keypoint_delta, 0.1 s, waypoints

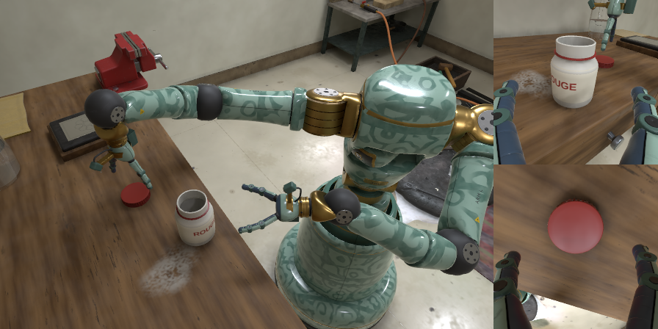R -245 506 475, 0 100 0, -88 0 47, 83, tips 0 -50 96, 0 49 97. L -4 484 377, -100 7 5, 5 0 100, 83, tips 0 50 96, 0 -49 97. Camera 568, 0 70 71, 100 0 0

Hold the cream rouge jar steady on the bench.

R501510501498499498498499499 L481510500500499500500498500
